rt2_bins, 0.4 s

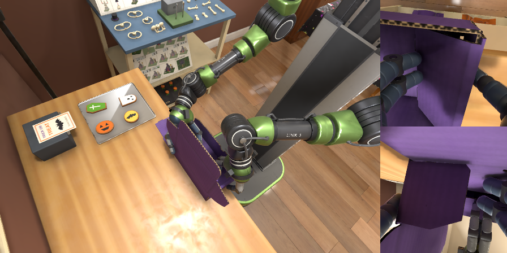R 462 -79 818, 33 80 -50, -94 21 -28, 81, tips 0 -50 146, 12 50 145, -12 45 147. L 415 83 821, 7 -7 -99, -1 100 -7, 47, tips 0 33 146, 12 -32 146, -12 -30 147. Base. Camera 680 145 1486, -36 -37 -86, -82 56 11

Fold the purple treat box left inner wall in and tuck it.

0 128 128 128 128 128 128 100 128 128 128 128 128 128 128 128 128 128 128 127 130 128 128 195 128 123 126 128 131 127 128 132 127 128 128 128
